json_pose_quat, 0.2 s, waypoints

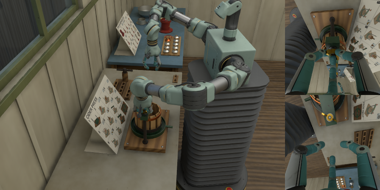R 404 -167 1054, -3 1 -100, 58 -82 -2, 48, tips 0 -32 146, 28 16 147, -28 16 147. L 486 176 1000, -10 -39 -92, 96 20 -19, 11, tips 0 17 146, 11 -8 146, -10 -4 145. Base. Camera 563 1289 1926, -5 -80 -60, -100 8 -2
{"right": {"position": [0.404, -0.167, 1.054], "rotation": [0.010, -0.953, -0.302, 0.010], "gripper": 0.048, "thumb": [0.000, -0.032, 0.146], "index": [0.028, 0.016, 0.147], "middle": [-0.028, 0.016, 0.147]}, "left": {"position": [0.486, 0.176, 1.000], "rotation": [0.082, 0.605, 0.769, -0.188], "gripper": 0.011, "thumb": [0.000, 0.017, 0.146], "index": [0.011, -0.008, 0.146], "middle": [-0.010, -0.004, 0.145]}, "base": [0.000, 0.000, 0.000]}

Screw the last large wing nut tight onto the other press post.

{"right": {"position": [0.404, -0.166, 1.054], "index": [0.029, 0.016, 0.146]}, "left": {"position": [0.486, 0.177, 0.998], "rotation": [0.081, 0.608, 0.767, -0.188], "gripper": 0.000, "thumb": [0.001, 0.003, 0.138], "index": [-0.001, 0.009, 0.135], "middle": [-0.005, -0.003, 0.143]}}
